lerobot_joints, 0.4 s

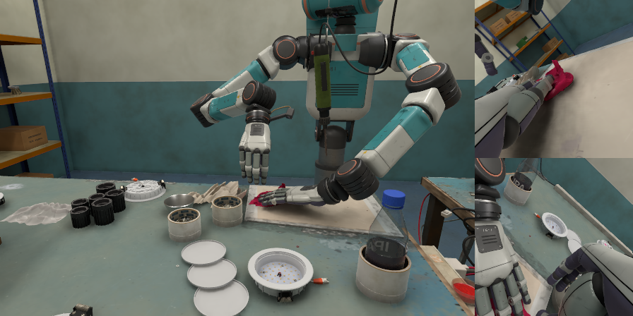R joints 16 55 -22 129 33 -79 44, 455 -256 874, 0 0 -100, 100 -1 0, 35, tips 15 22 122, 21 73 123, 4 72 123, -13 73 120, -28 75 108. L joints 80 -2 -126 54 -11 48 71, 446 -170 746, -13 -24 -96, 46 85 -27, 26, tips 56 -104 74, 27 -140 92, 5 -150 97, -18 -141 93, -40 -120 81. Torso joints 390. Camera 1182 -225 1148, -95 -12 -30, -13 99 -1
{"right_j1.pos": 16.4, "right_j2.pos": 55.1, "right_j3.pos": -21.7, "right_j4.pos": 128.9, "right_j5.pos": 33.3, "right_j6.pos": -79.2, "right_j7.pos": 44.1, "right_grip.pos": 38, "right_thumb_x.pos": 14.6, "right_thumb_y.pos": 22.3, "right_thumb_z.pos": 122.3, "right_index_x.pos": 21.3, "right_index_y.pos": 72.8, "right_index_z.pos": 123.3, "right_middle_x.pos": 3.7, "right_middle_y.pos": 72.4, "right_middle_z.pos": 122.8, "right_ring_x.pos": -12.6, "right_ring_y.pos": 72.6, "right_ring_z.pos": 119.7, "right_little_x.pos": -27.7, "right_little_y.pos": 74.7, "right_little_z.pos": 107.7, "left_j1.pos": 79.7, "left_j2.pos": -2.0, "left_j3.pos": -125.5, "left_j4.pos": 54.1, "left_j5.pos": -10.9, "left_j6.pos": 47.8, "left_j7.pos": 71.4, "left_grip.pos": 28, "left_thumb_x.pos": 55.6, "left_thumb_y.pos": -103.9, "left_thumb_z.pos": 74.4, "left_index_x.pos": 27.3, "left_index_y.pos": -139.9, "left_index_z.pos": 91.6, "left_middle_x.pos": 4.8, "left_middle_y.pos": -149.7, "left_middle_z.pos": 97.1, "left_ring_x.pos": -18.0, "left_ring_y.pos": -141.2, "left_ring_z.pos": 93.1, "left_little_x.pos": -39.8, "left_little_y.pos": -120.1, "left_little_z.pos": 81.4, "t1.pos": 390.5}

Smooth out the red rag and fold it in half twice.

{"right_j1.pos": 16.7, "right_j2.pos": 55.0, "right_j3.pos": -21.8, "right_j4.pos": 128.8, "right_j5.pos": 33.5, "right_j6.pos": -79.4, "right_j7.pos": 44.0, "right_grip.pos": 38, "right_thumb_x.pos": 14.9, "right_thumb_y.pos": 22.6, "right_thumb_z.pos": 122.1, "right_index_x.pos": 21.0, "right_index_y.pos": 71.9, "right_index_z.pos": 123.5, "right_middle_x.pos": 3.8, "right_middle_y.pos": 72.5, "right_middle_z.pos": 122.8, "right_ring_x.pos": -12.9, "right_ring_y.pos": 72.9, "right_ring_z.pos": 119.1, "right_little_x.pos": -28.3, "right_little_y.pos": 74.7, "right_little_z.pos": 107.6, "left_j1.pos": 81.0, "left_j2.pos": 5.9, "left_j3.pos": -123.7, "left_j4.pos": 69.3, "left_j5.pos": -12.3, "left_j6.pos": 29.5, "left_j7.pos": 78.7, "left_grip.pos": 28, "left_thumb_x.pos": 55.5, "left_thumb_y.pos": -103.8, "left_thumb_z.pos": 73.9, "left_index_x.pos": 26.3, "left_index_y.pos": -139.9, "left_index_z.pos": 92.7, "left_middle_x.pos": 4.2, "left_middle_y.pos": -148.4, "left_middle_z.pos": 98.1, "left_ring_x.pos": -17.8, "left_ring_y.pos": -140.9, "left_ring_z.pos": 93.0, "left_little_x.pos": -39.7, "left_little_y.pos": -119.6, "left_little_z.pos": 81.8, "t1.pos": 389.4}
